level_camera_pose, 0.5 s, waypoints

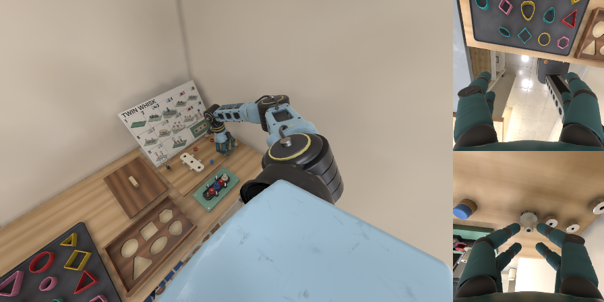R 8 640 529, 29 94 -18, 53 0 85, 24, tips 19 -20 131, 19 20 131, -19 20 131, -19 -20 131. L -430 400 -226, 0 100 0, 56 0 83, 112, tips 19 66 131, 19 -66 131, -19 -66 131, -19 66 131. Base. Head -56 51. Camera 689, 0 77 63, 100 0 0
R502660382529594482553500585024t500500500i500500500m500500500r500500500 L392600194500600500556500583112t500500500i500500500m500500500r500500500 B500500500 E500500

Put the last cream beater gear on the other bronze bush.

R502660382529594482553500585012t500506500i500494500m500496500r500504500 L393600193
